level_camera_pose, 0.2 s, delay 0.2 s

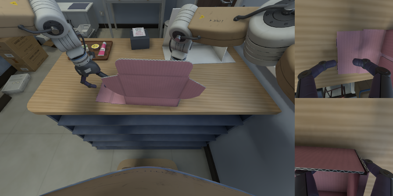R 116 451 393, -3 100 0, 100 3 -4, 48, tips 0 -32 130, 0 33 131. L -219 422 362, 14 99 0, 99 -14 -1, 38, tips 0 29 132, 0 -25 130. Base. Head 0 54. Camera 1311, 0 82 58, 100 0 0
R529613348497600500600503496048t500500500i500500500 L445605340514599500599486499038t500500500i500500500 B500500500 E500500

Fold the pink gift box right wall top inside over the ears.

R529614348498600500600502495045t500500502i500498499 L444607340514599499599486495038t500500498
